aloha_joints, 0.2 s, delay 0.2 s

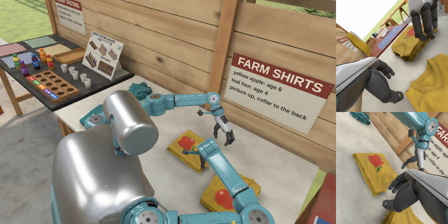R joints 105 32 -81 119 65 -73 51, 502 -25 108, 0 1 -100, 78 62 1, 32, tips 15 23 124, 21 70 125, 4 70 125. L joints 105 13 -80 44 111 -71 -51, 678 57 102, 1 -2 -100, -21 98 -2, 52, tips 15 -13 124, 21 -80 126, 4 -80 125. Torso joints 165. Base. Camera -19 -524 906, 43 68 -60, 86 -50 4
[1.835, 0.226, -1.388, 0.761, 1.937, -1.244, -0.893, 0.54, 0.015, -0.013, 0.124, 0.021, -0.080, 0.126, 0.004, -0.080, 0.125, 1.829, 0.562, -1.417, 2.075, 1.142, -1.268, 0.887, 0.33, 0.015, 0.023, 0.124, 0.021, 0.070, 0.125, 0.004, 0.070, 0.125, 0.165, 0.000, 0.000, 0.000]

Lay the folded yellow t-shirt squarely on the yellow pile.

[1.831, 0.249, -1.385, 0.786, 1.936, -1.253, -0.892, 0.54, 0.016, -0.013, 0.124, 0.021, -0.079, 0.126, 0.004, -0.079, 0.125, 1.849, 0.491, -1.449, 2.114, 1.012, -1.415, 1.228, 0.38, 0.015, 0.022, 0.124, 0.021, 0.072, 0.125, 0.004, 0.072, 0.125, 0.165, 0.000, 0.000, 0.000]
